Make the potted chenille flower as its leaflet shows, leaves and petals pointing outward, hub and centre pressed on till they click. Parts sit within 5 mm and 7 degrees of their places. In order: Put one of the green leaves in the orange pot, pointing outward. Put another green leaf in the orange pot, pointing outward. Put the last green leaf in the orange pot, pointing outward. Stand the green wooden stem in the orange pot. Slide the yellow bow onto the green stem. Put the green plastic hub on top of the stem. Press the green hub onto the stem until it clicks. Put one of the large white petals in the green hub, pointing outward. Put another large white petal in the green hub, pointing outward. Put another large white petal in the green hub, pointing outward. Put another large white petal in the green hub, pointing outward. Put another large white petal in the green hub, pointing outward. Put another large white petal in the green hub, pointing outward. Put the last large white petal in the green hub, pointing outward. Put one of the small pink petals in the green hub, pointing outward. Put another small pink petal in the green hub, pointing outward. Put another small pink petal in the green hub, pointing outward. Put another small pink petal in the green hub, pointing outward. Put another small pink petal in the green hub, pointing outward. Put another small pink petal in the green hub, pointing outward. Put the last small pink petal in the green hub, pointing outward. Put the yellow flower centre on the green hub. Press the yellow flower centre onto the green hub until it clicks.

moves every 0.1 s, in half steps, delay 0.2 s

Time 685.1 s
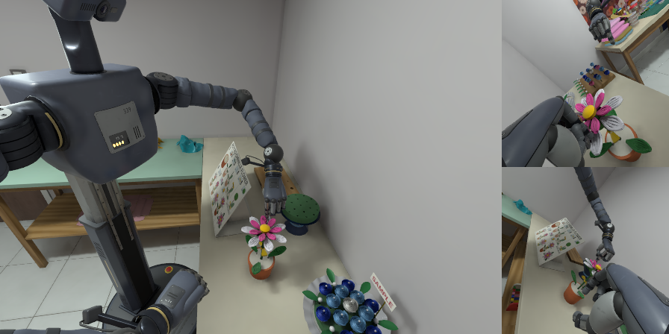C532 R471637323516591539535458583018t515524624i515570625m506544574r490540566l478539559e394561268 L523639393500598481500519598000t521456580i518455624m506457574r490460566l478462560e496568493

hold
hold
L502500502
L506498501
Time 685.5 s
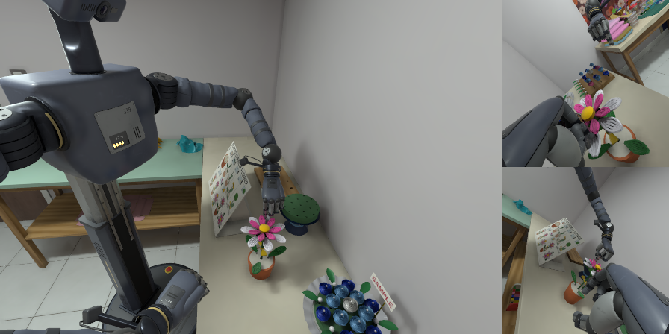C532 R471637323516591539535458583018t515524624i515570625m506544574r490540566l478539559e394561268 L522639393500598481499519598000t521456580i518455624m506457574r490460566l478462560e496567493

L504488504
L500478504
L500474504
L500476504
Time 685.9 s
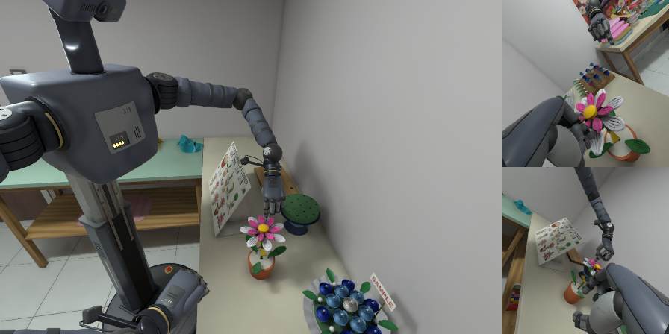C532 R471637323516591539535458583018t515524624i515570625m506544574r490540566l478539559e394561268 L522639393500598481499519598000t521456580i518455624m506457574r490460566l478462560e496566494

L498484502
hold
hold
hold
